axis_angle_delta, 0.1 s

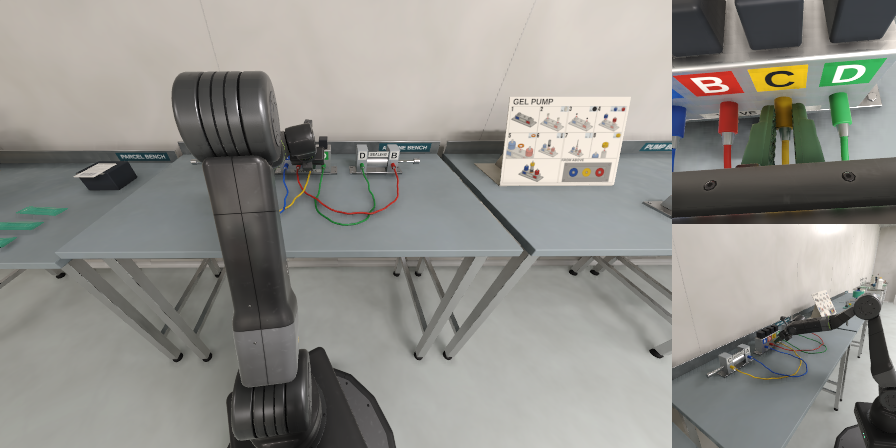R 661 -315 50, 66 -33 -68, -45 -90 0, 13. Base. Camera -91 -40 416, 69 -35 -63, -45 -89 0

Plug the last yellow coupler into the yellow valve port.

position: -0.3 0.1 0.0; rotation: 0.47 0.88 -0.08 0.4; gripper: 0.0
base: 0.0 0.0 0.0
